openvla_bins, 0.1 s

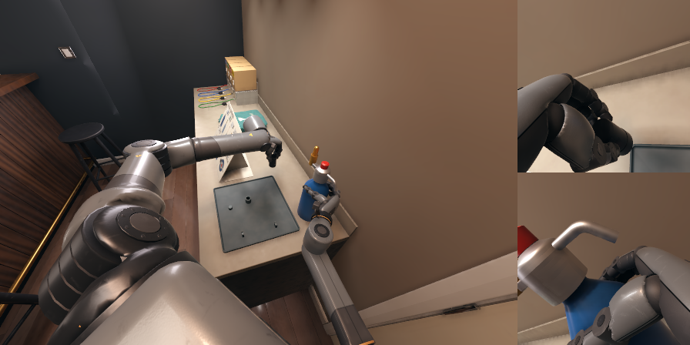R 236 60 676, -21 -52 83, 98 -16 15, 80, tips 28 -7 124, 27 85 125, 6 94 125, -17 93 121. L 67 -70 813, 0 72 70, -67 52 -53, 25, tips 17 -26 123, 25 -68 125, 6 -67 124, -13 -41 57. Base. Head 36 44. Camera 692, 0 -72 -70

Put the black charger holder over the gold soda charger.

128 128 128 128 128 128 174 128 128 128 128 128 128 128 128 128 128 128 128 133 117 110 130 118 117 26 128 128 128 128 128 128 128 128 128 128 128 128 128 128 128 128 128
